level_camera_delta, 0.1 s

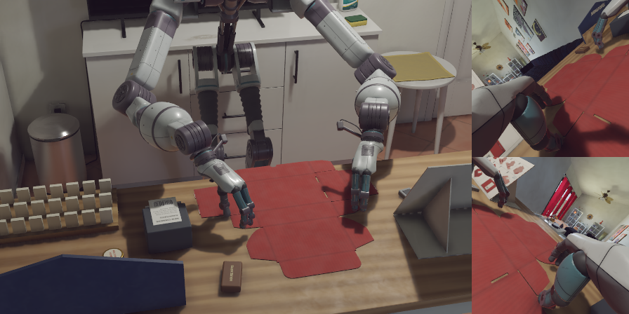R -2 1088 1395, 17 96 -21, 59 -27 -76, 75, tips 21 11 153, 30 106 155, 6 106 154. L 353 1089 1473, -4 97 -26, 21 26 94, 75, tips 21 -10 153, 30 -106 155, 6 -106 154. Base. Camera 1902, 0 54 84, 100 0 0

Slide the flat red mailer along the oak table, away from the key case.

R489503529500502499504t502495500i500500500m500500500 L489503525500502501503t502504500i500500500m500499500 B500500500
